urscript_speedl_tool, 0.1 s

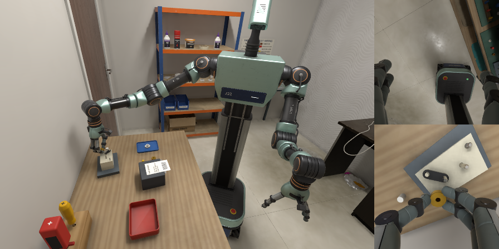R -423 629 755, 1 100 0, -17 0 -98, 14, tips 0 -16 145, 12 15 146, -12 15 146. L 417 639 436, 0 100 0, -96 0 28, 126, tips 0 75 145, 12 -74 147, -12 -74 147. Base. Camera 724, 3 52 86, 100 -5 0

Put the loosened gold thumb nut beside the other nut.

speedl(in_tool([0.001, 0.001, -0.052, 0.00, 0.00, 0.00]), a=5) # right
rq_move(255) # right
set_thumb([0.000, 0.000, 0.000]) # right
set_index([0.000, 0.000, 0.000]) # right
set_middle([0.000, 0.000, 0.000]) # right
speedl(in_tool([0.000, 0.000, 0.000, 0.00, 0.00, 0.00]), a=5) # left
rq_move(0) # left
set_thumb([0.000, 0.000, 0.000]) # left
set_index([0.000, 0.000, 0.000]) # left
set_middle([0.000, 0.000, 0.000]) # left
set_base([0.000, 0.000, 0.00])
